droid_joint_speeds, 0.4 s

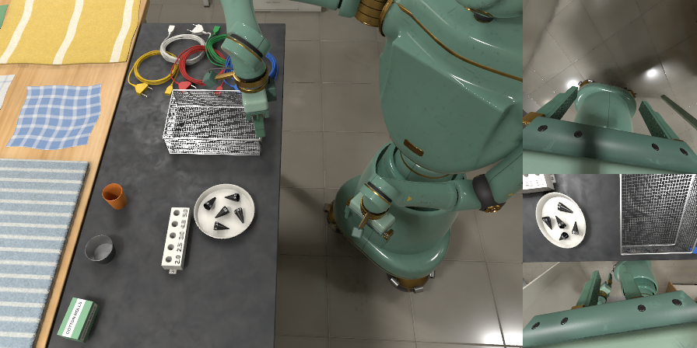R joints 115 53 -89 108 141 -112 128, 485 -226 1013, 2 13 -99, -58 -81 -11, 34. L joints 12 -4 -37 106 51 -140 90, 347 36 670, 0 0 -100, 0 -100 0, 110. Torso joints 245. Camera 857 236 1774, -33 -41 -85, -74 67 -4

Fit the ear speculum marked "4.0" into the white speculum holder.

[-0.14, -0.35, -0.09, -0.70, -0.19, 0.44, 0.56, 0.69, 0.00, 0.00, 0.00, 0.00, 0.00, 0.00, 0.00, 0.00, 0.000]
